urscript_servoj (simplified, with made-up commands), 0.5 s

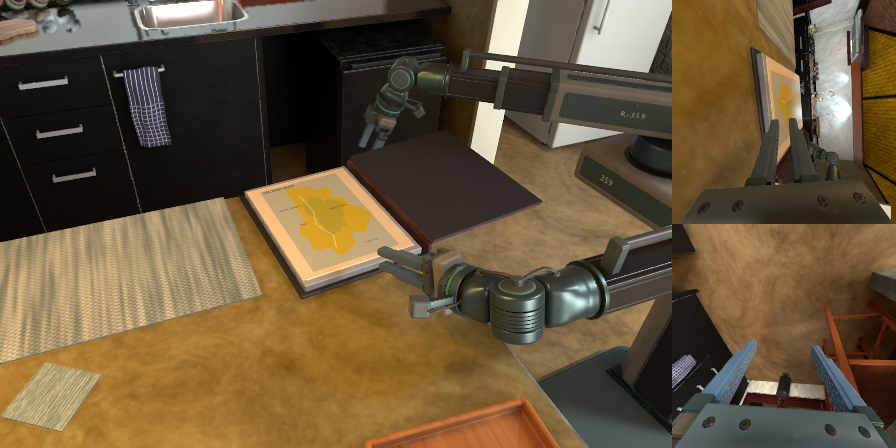R joints 44 83 88 0 -70 -26, 517 -627 897, 24 -24 -94, 33 93 -15, 80. L joints -5 128 133 -110 73 2, 761 -108 1044, 21 -92 -32, 0 -33 94, 14. Torso joints 632. Camera 1112 432 1609, -35 -71 -61, -90 43 1
right: servoj([0.7759, 0.083, 0.088, 0.0004, -1.2215, -0.4593])
right: rq_move(0)
left: servoj([-0.0869, 0.128, 0.133, -1.9117, 1.2731, 0.0327])
left: rq_move(211)
set_torso([0.632])

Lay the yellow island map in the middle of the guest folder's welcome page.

left: servoj([-0.0189, 0.125, 0.130, -1.7148, 1.3350, 0.0062])
left: rq_move(7)
